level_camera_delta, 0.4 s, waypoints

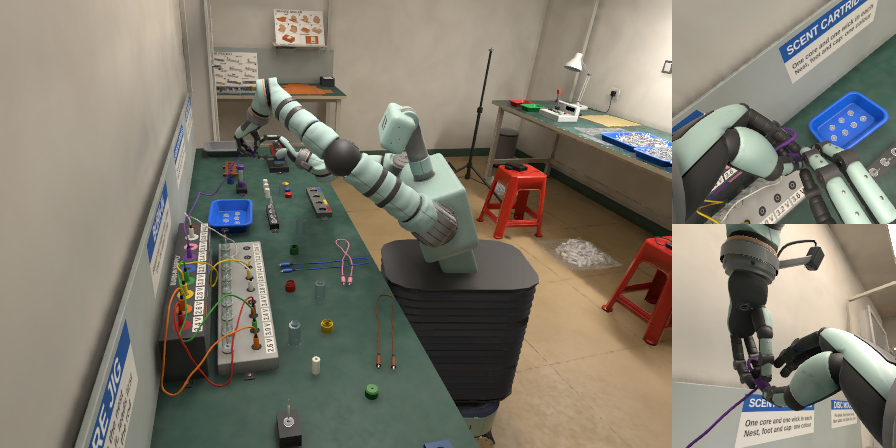R -207 426 1316, -96 26 -14, -29 -82 49, 23, tips 13 22 105, 20 59 106, 5 56 106. L -229 423 1302, 20 92 33, 97 -25 9, 4, tips 14 -29 105, 20 -45 105, 5 -48 106. Base. Camera 747, 2 45 89, 100 -5 0

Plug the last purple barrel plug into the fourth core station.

R530503513505496489499t500500500i501497500m500500500 L507525446488515509496t500491497i499503499m500506498 B500500500
